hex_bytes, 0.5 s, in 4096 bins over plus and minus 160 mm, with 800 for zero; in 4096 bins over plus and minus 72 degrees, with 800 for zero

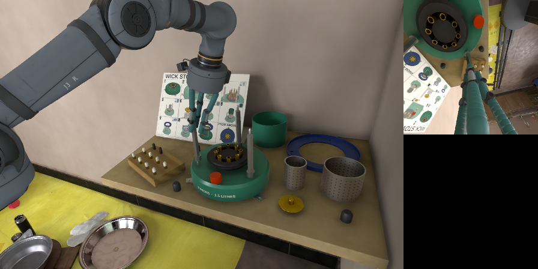R -51 319 661, -28 95 14, 2 16 -99, 19. Base. Camera 523, -5 46 88, 99 11 0

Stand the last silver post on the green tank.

80C80C80A7FB7FD7F0E9B800800800
